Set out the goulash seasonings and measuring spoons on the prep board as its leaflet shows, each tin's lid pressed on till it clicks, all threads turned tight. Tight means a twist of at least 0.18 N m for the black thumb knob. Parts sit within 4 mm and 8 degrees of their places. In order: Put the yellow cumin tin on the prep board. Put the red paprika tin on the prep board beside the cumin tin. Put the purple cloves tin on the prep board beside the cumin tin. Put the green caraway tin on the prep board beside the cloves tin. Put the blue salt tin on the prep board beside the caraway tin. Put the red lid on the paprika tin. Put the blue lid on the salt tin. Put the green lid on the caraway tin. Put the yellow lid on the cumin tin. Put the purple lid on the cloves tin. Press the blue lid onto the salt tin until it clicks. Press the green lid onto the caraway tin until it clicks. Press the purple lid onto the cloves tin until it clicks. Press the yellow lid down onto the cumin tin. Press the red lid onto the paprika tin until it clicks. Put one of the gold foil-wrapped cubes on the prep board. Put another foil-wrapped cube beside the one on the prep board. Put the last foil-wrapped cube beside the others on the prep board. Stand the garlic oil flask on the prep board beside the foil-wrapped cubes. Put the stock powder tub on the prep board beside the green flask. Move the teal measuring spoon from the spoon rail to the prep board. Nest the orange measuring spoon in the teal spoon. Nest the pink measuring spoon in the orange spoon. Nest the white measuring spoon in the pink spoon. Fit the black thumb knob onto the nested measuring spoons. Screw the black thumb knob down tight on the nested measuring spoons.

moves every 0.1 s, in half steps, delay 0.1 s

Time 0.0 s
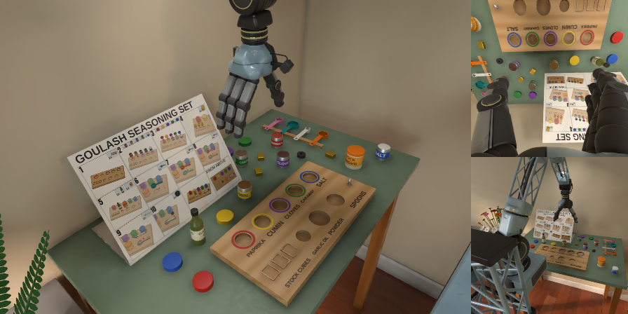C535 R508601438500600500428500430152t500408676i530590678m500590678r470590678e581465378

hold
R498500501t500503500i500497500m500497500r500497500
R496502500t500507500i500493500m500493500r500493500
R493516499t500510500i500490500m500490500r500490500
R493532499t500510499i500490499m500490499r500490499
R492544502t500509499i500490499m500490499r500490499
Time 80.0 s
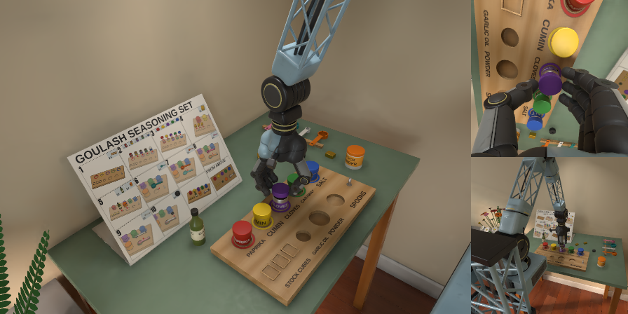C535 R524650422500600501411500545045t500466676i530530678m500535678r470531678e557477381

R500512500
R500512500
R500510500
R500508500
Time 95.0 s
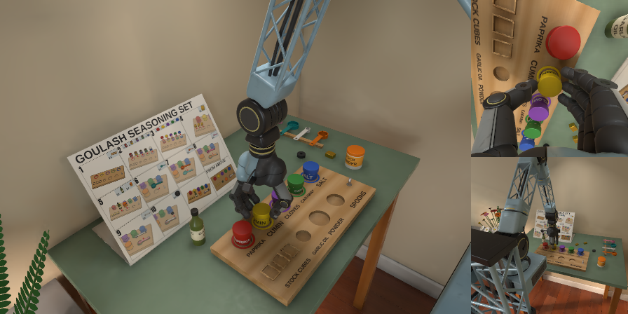C535 R510654407500600500411500545045t500466676i530529678m500534679r470530678e546480374

R500498500r500501500
R500494500m500495499
R500492500t500504499m500494499
R500494500r500499500
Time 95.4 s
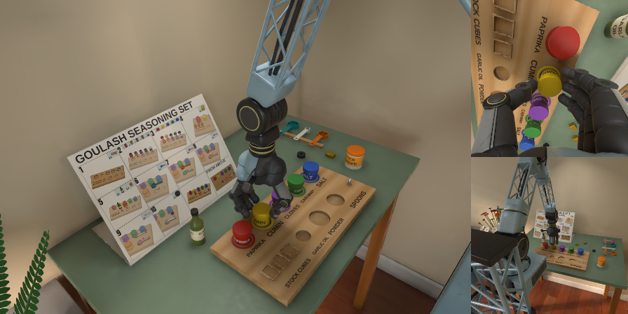C535 R510653407500600500411500545045t500466676i530530678m500534679r470530678e546479373

R500496500
hold
hold
hold
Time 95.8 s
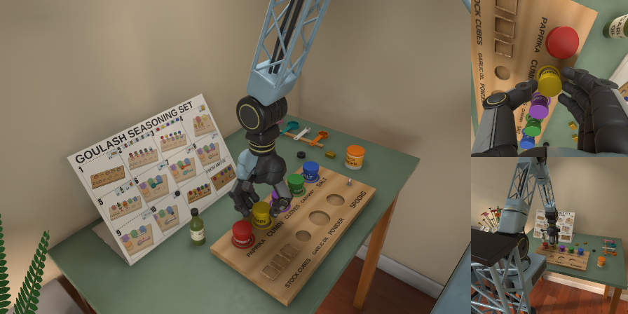C535 R510653407500600500411500545045t500466676i530530678m500534679r470530678e546479373

R500504500
R500506500t500503500m500495499r500501500
R500506500
R500504500t500502500m500496499
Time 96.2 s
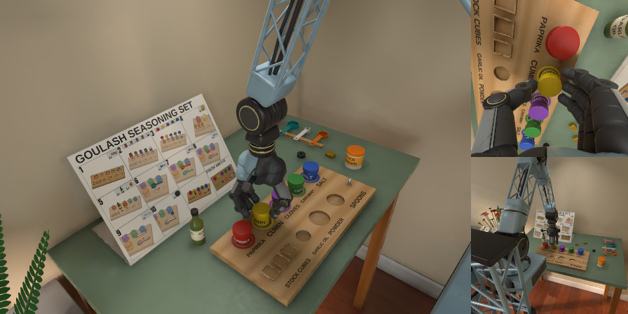C535 R510654407500600500411500545045t500465676i530530678m500534679r470530678e546480374

R500504500t500501500m500499500r500499500
Rt500500499m500501500r500499500
Rt500499500i500501500r500501500
Ri500502500m500501500
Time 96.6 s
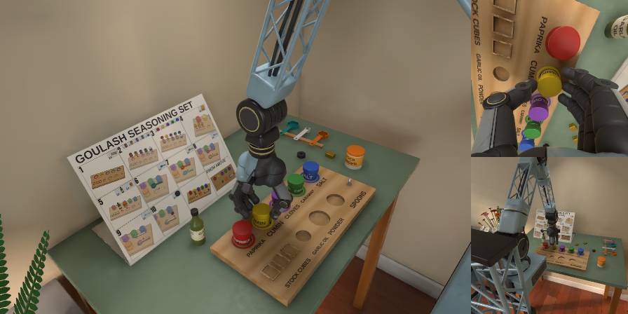C535 R510654407500600500411500545047t500464676i530530678m500535679r470530678e546480374

Rt500499500m500502500r500502500
Rt500497500i500504500m500504500r500504500
Rt500493500i500507500m500506500r500508500
Rt500493499i500507500m500504499
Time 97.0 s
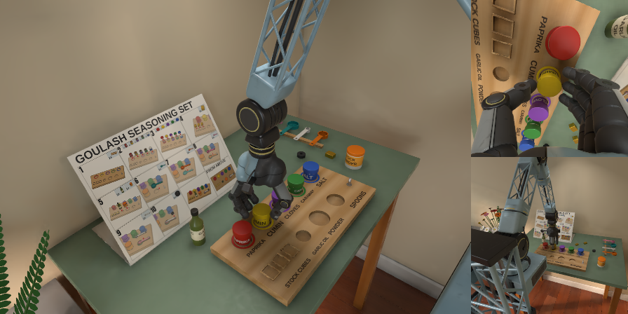C535 R510654407500600500411500545053t500462676i530534678m500538679r470534678e545480374

Rt500496499m500501499
R502498499t500499500
R502482499
R498460497i500499500r500499500
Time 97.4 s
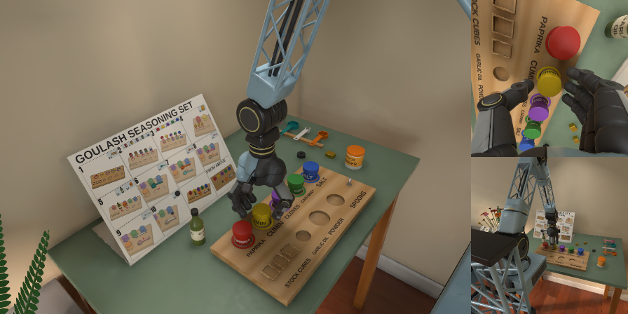C535 R510653407500600500411500545058t500458676i530539678m500539678r470539678e546479373

R480454481t500504500i500495500m500496500r500495500
R460466461t500507500i500492500m500492500r500492500
R448484449t500510500i500490500m500489500r500489500
R452498447t500512500i500489500m500489500r500489500
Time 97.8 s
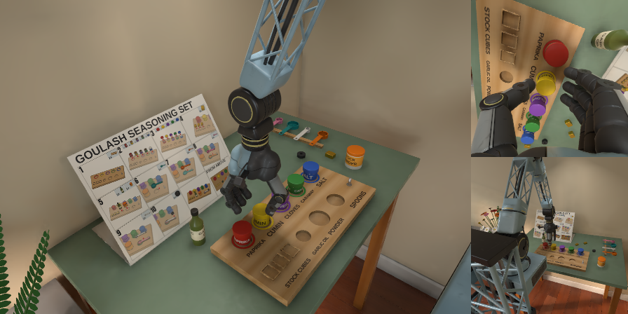C535 R503646400500600500411500545046t500463676i530532678m500533678r470532678e546475365

R466510455t500513500i500488500m500489500r500488500
R477518467t500513500i500488500m500489500r500489500
R488516482t500507500i500495500m500495500r500495500
R496506493t500505500i500495500m500495500r500496500
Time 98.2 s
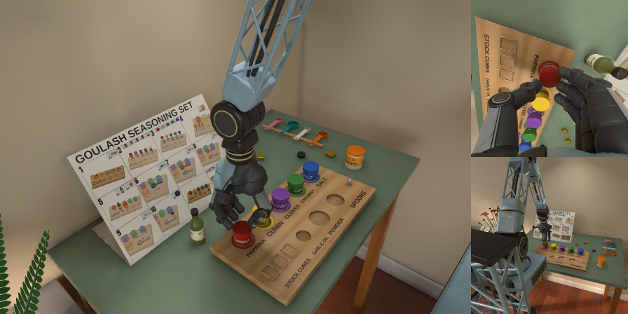C535 R497649392500600500411500545021t500477676i530519678m500521678r470519678e541477361

Rt500502499i500499500m500499500
Rt500508497i500496499m500496499r500495499
Rt500503500i500499500m500498500r500499500
R497504499t500504499i500498499r500498499
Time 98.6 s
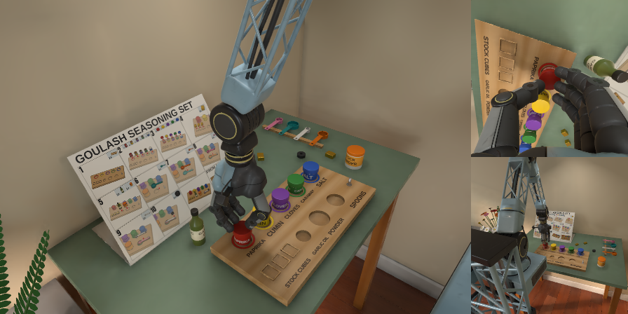C535 R497649392500600500411500545013t500482675i530517678m500518677r470516678e541477361

R497506499t500498501i500500501m500501500r500501500
R499508498t500499501m500499500
R500508500
R500506500
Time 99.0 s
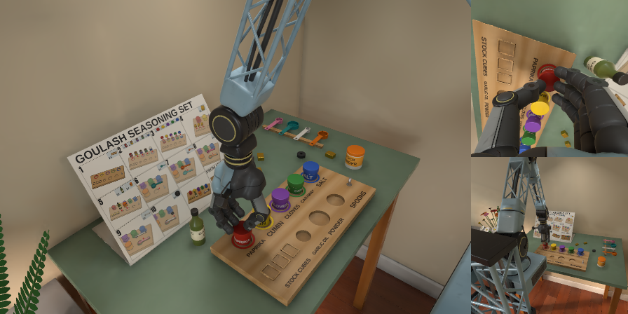C535 R497650392500600500411500545013t500481676i530517679m500517678r470517678e540478362

R500506500
R500508500
R500510500
R500514500m500500501
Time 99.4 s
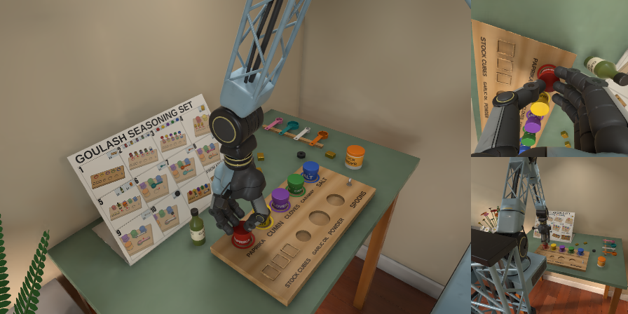C535 R497650392500600500411500545013t500481676i530517679m500517677r470517678e540478362

R500514500
R500516500
hold
Rm500501501
hold
R500514500
R500502500
R500486500t500500501
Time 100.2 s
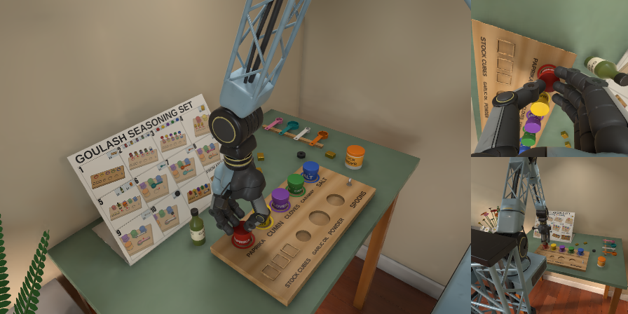C535 R497650392500600500411500545013t500481676i530517679m500517678r470517678e540478362

R502466499m500501501e518478479
R502448499m500499500
R499448498m500499499
R500454500t500500499
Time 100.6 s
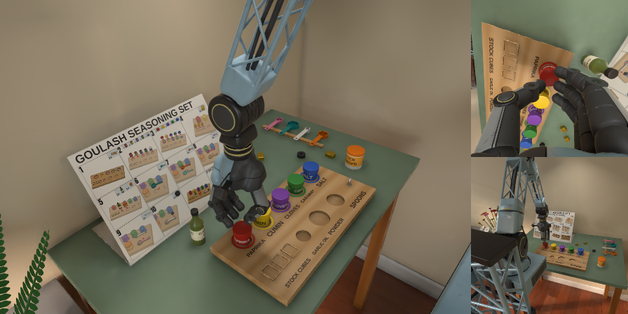C535 R497641392499600500411499545013t500481676i530517679m500517679r470517678e545472357

R501470502
hold
hold
hold
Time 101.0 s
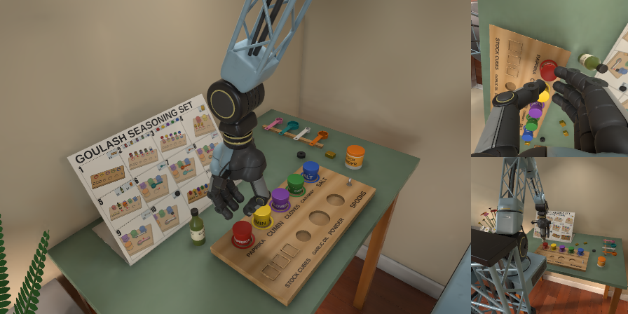C535 R497637392500600500411500545013t500481675i530517679m500517678r470517678e547470356

hold
Rt500493503i500511503m500508503r500511504
Rt500476507i500536506m500529507r500535508
Rt500446506i500582494m500552505r500580496
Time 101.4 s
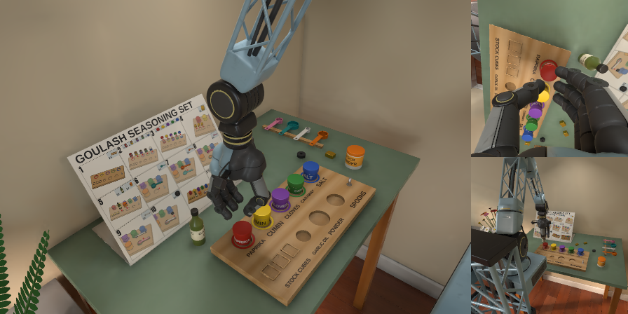C535 R497637392500600500411500545028t500474678i530529682m500526681r470529682e547470356

Rt500436499i500589481m500557499r500584484
Rt500447494i500568475m500548494r500569473
Rt500470493r500536479
Rt500486495i500515488m500513496r500517488
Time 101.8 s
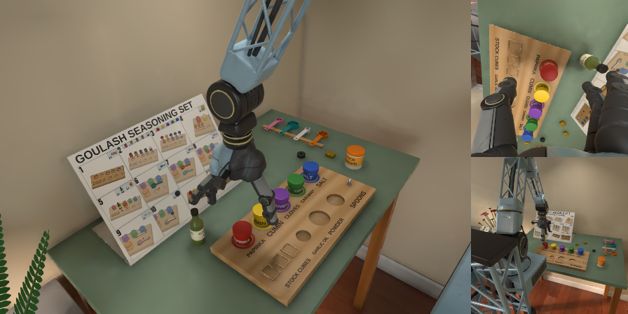C535 R497637392500600500411500545151t500413679i530617663m500587680r470616663e547470356

Rt500494497r500508494
Rt500498498m500500499r500504497
R511492512500506500500t500503499m500496500
R526484529500516500500t500507500m500492500
